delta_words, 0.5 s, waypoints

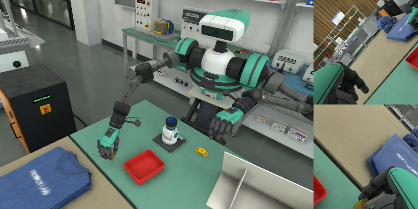R -170 707 643, 0 100 0, -52 0 -85, 18, tips 15 28 124, 21 60 126, 4 60 125, -12 54 122, -28 56 109. L 261 536 605, -25 91 -32, 80 38 45, 19, tips 15 -23 124, 15 -71 125, 6 -43 74, -10 -40 66, -22 -40 59. Base. Camera 763, 3 55 84, 100 -5 0

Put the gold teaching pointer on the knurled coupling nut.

R up 16 tipaway 0 close 15t502519494i499487495m501495498r500500500l500500500 L right 0 open 1t500500500i500500500m500500500r500500499l500500499 B500500500
